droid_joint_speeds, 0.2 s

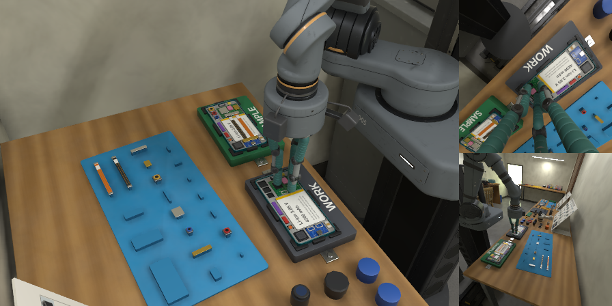R joints 52 -88 9 135 -9 41 24, 352 21 39, -1 1 -100, 0 100 1, 18. Torso joints 628. Base. Camera 698 519 648, -31 -67 -67, -91 42 0

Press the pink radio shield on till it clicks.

[-0.01, 0.02, -0.06, -0.03, -0.03, 0.10, -0.04, 0.86, 0.000, 0.000, 0.000, 0.00]
